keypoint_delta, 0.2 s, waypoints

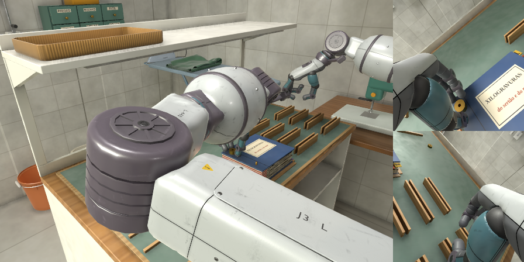R 413 393 1107, 0 100 0, -97 0 25, 14, tips 24 34 133, 26 82 135, 9 54 93. L 105 430 776, 2 100 1, 54 0 -84, 28, tips 21 -34 153, 34 -82 155, 9 -82 155. Base. Camera 519, -1 43 90, 100 2 0

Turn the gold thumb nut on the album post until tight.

R501500499504501501495500503t500500500i500500500m500500500 L502500501516501511479501486t500500500i500500500m500500500 B500500500
